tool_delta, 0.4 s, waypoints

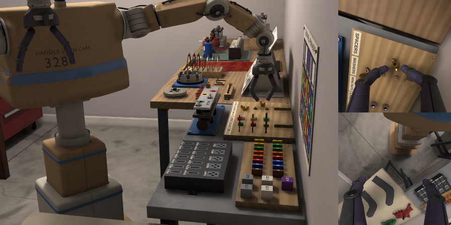R -340 227 1161, 0 100 0, 82 0 57, 126, tips 0 -74 146, 0 74 147. L 364 505 1699, -1 100 0, 99 0 11, 28, tips 0 22 146, 0 -22 147. Base. Camera 1403, -1 31 95, 100 3 0

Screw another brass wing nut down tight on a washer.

R500500500500500500500t500500500i500500500 L501500507499500500493t500496501i500505500 B500500500
